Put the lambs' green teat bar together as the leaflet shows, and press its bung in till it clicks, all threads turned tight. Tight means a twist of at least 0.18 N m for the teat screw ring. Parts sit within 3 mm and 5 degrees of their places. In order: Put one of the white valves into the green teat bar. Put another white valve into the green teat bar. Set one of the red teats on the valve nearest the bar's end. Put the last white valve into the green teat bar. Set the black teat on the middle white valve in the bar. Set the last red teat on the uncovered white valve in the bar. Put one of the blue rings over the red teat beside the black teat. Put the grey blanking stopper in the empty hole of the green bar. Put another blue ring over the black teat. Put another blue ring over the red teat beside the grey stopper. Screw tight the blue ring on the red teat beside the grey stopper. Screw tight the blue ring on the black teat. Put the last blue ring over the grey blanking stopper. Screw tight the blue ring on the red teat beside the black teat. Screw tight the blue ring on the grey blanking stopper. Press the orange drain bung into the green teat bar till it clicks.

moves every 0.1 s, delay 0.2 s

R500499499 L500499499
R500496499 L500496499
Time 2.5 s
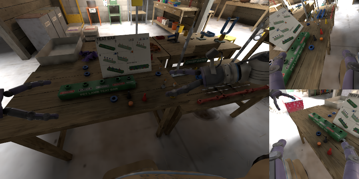C547 R534563320414543527534509594126t500426646i500574647e637537264 L426567303569547555551521417126t500575646i500426647e360560220 E487546

R500490499e500490501 L500490499e500490500
R500482498e500480500 L500482498e500480498
R500475498e500473500 L500475498e500473498
R500470498e500472501 L501470498e499472501
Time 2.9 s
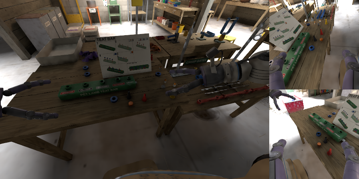C547 R534563320414543527534509594126t500426646i500574647e637538265 L426567303569547555551521417126t500575646i500426647e360561220 E487546

R500470499e499474501 L500470499e499473502
R500474500e500477501 L500474499e500476502
R500477499e500479501 L500478499e500479500
R500478499e500479501 L500479499e500479500
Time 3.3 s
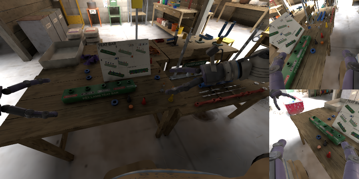C547 R534561321414544527534509594126t500426646i500574647e637537265 L426565304569547555551521417126t500575646i500426647e360559221 E487546

R501479499e500479500 L500479499e500479500
R501484499e500480500 L500484499e501482498
Re500485500 L500490499e501488498
Le501496499
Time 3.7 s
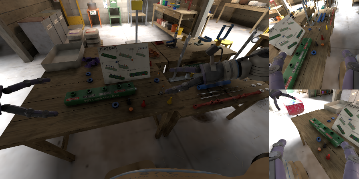C547 R534561321414543527534509594126t500426646i500574647e637536265 L426565304569547555551521417126t500575646i500426647e360558221 E487546

hold
hold
hold
hold
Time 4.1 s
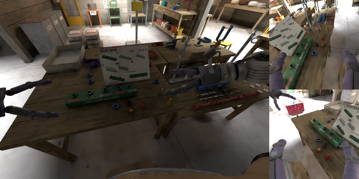C547 R534564321414543527534509594126t500426646i500574647e637535265 L426567304569547555551521417126t500575646i500426647e360559220 E487546

B503503500
B510510500
B519519500
B526526500
R495498501 B532533500
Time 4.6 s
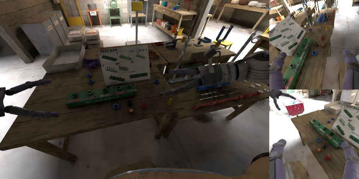C547 R533564322414543527534509594126t500426646i500574647e636535266 L425567304569547555551522417126t500575646i500426647e359559221 E487546

B539540500
L499500499 B544544500
B548547500
B549549501
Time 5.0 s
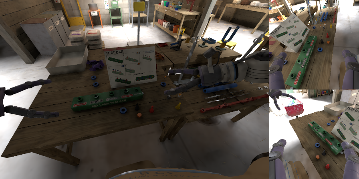C547 R533564322414543527534509594126t500426646i500574647e636535266 L425567304569547555551521417126t500575646i500426647e359559221 E487546

B549550501
B550550500
B547547500
B544544500
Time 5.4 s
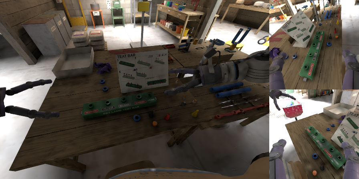C547 R533564321414543527534509594126t500426646i500574647e637535265 L426567304569547555551521417126t500575646i500426647e360559220 E487546

B539540500
B533533500
B526526500
B518518500
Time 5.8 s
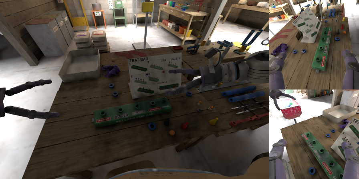C547 R534564321414544527534509594126t500426646i500574647e638535265 L426567304569547555551521417126t500575646i500426647e360559220 E487546

B510510500
hold
hold
hold
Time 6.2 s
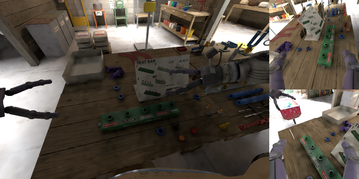C547 R534563321414544527534509594126t500426646i500574647e638534264 L426567304569547555551521417126t500575646i500426647e361558219 E487546

hold
hold
hold
hold
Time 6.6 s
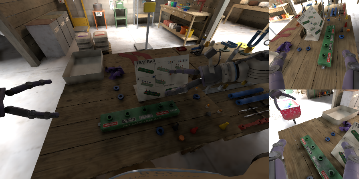C547 R533564321414543527534509594126t500426646i500574647e637535265 L426567304569547555551521417126t500575646i500426647e360559220 E487546

hold
E508506
E527523
E549540
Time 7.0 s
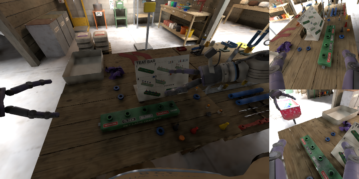C547 R534564321414543527534509594126t500426646i500574647e637535265 L426567304569547555551521417126t500575646i500426647e360559220 E487546

E557547
E544536
hold
hold
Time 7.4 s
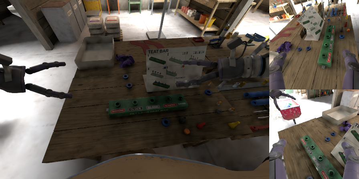C554 R547561317419544539547509588126t500426646i500574647e641532246 L437565315576547544539521410126t500575646i500426647e360556242 E495553

hold
hold
hold
hold
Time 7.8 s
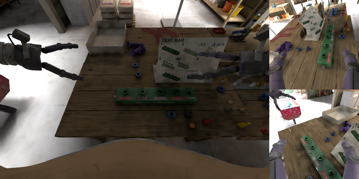C558 R554560313422544546554509583126t500426646i500574647e642531235 L445563321580547537531521407126t500575646i500426647e362555255 E500557

R507495499487510507500t500505500i500494500 L498506499499499501500t500495500i500506500
R514493498473520514500t500512500i500488500 L496513498498498502500t500488500i500512500
R518497497464527519500t500511500i500489500 L495520497496497503500t500488500i500512500
R519505497462530521500t500509499i500490499 L494524497495497503500t500490500i500511500
R521511498462531522500t500507500i500489500 L493528498495496503500t500493500i500511500
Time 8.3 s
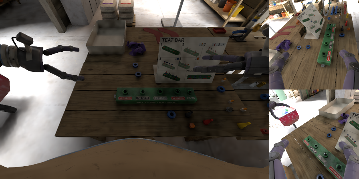C558 R558558313425545549565535567113t500434646i500564647e642529233 L444567321578549538532520407114t500566646i500435647e361555254 E500557

R524514499463531523500t500506500i500489500 L492531499495495504500t500495500i500511500
R526516499465531523500t500506500i500488500 L492532498494495505500t500495500i500511500
R528518498466531523500t500507500i500489500 L492532498494495505500t500494500i500511500
R528518498467532524500t500507500i500489500 L492531498494495504500t500493500i500511500
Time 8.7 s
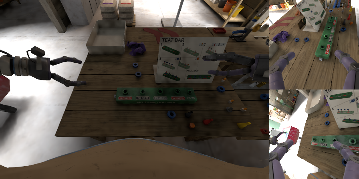C558 R567563313433550554563577507091t500444646i500552647e641523226 L441579321574556538537515408091t500556646i500448647e361557251 E500557

R528519498467533525500t500508500i500488500 L492532498494495504500t500492500i500511500
R529520498468535526500t500508500i500488500 L492532498494495504500t500492500i500512500
R530520498468535526500t500508500i500488500 L492533498494495505500t500492500i500505500
R529520498469535527500t500508500i500495500 L492532498495495505500t500492500i500505500
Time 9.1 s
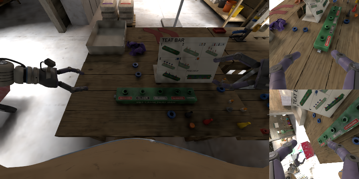C558 R578572313440555558524582448068t500453646i500538647e639519221 L438593321568563538542509410069t500547646i500462647e362559250 E500557

R528519499471536527500t500511500i500495500 L492532497495495504500t500491500i500504500
R529520498471537528500t500512500 L492533497494494504500t500497499i500507499
R528519498472537528500t500503499i500493498 L492531498494494504500t500484496i500526492
R529520498473538529500t500514496i500475492 L492528499495495504500t500497499i500504499
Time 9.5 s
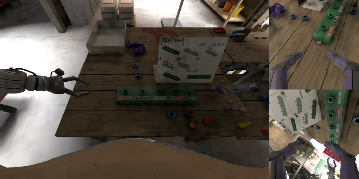C558 R591580313449559562463550422048t500465646i500529647e638517218 L434607320562570537548504412052t500537646i500468647e363563249 E500557

R529519499474538529500t500505499i500494499e502506498 L493524499496496504500t500484497i500515495
R529519499475538529500t500514497i500486496 L495520498497496503500t500503502i500487504
R529519499476539529500t500497502i500513504 L496516498497497502500i500488503
R529520498477540529500t500495502 L497509499t500507502
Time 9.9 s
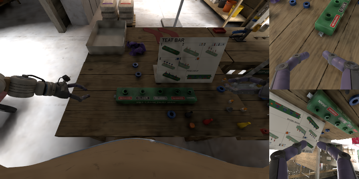C558 R603589313457564564416498445022t500476644i500515644e638518217 L431619320555575536553501415024t500524644i500484643e365567249 E500557

R528519499478540529500 L498503499
R528519499479541530500
R528519499480541530500
R528519498482541529500
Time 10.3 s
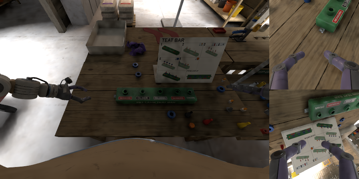C558 R615597313465568564412452503036t500473646i500525647e639520218 L430622320554577535555500416044t500531646i500470647e365568249 E500557

R529519498482542530500
R529519499483543530500
R527519499484542529500
R528519499485544529500
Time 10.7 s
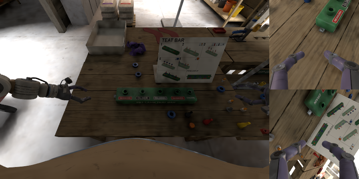C558 R627606313473572564457431559037t500473646i500526647e640523220 L430622320554577535555500416045t500531646i500470647e365568249 E500557

R528519499486544529500
R527518499488543529500
R526518499489542528500
R526517499489543527500
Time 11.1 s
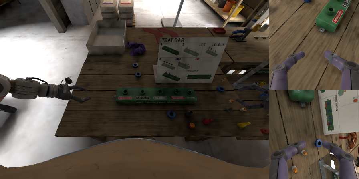C558 R639615313481576562528443577037t500473646i500526647e641527223 L430622320554577535555500416045t500531646i500470647e365568249 E500557

R525517500489543527500
R523517500490545528500
R521517502492544526500
R517517504495531518500
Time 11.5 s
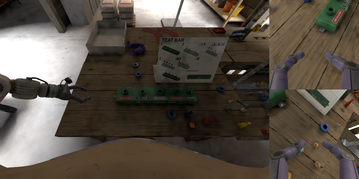C558 R649622313487579560584477549037t500473646i500526647e641532227 L430622320554577535555500416045t500531646i500470647e365568249 E500557

R512516506497516509500
R506511504499506503500
hold
hold
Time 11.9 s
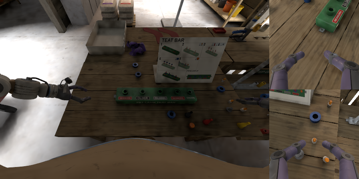C558 R656630315491581558599500515037t500473646i500526647e642537233 L430622320554577535555500416045t500531646i500470647e365568249 E500557

hold
hold
hold
R499497499 L499498499
hold
